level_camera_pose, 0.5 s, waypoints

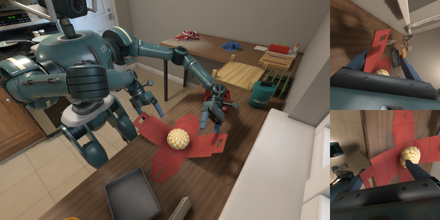R -70 512 549, 44 87 -23, 77 -50 -39, 110. L 172 487 420, -33 35 -88, -63 -77 -8, 93. Base. Camera 583, -1 65 76, 100 2 0
R483628387544587477577450461110 L543622355467535412437423492093 B500500500

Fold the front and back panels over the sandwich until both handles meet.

R492611382549584478575447461110 L538620360467531411418444511068
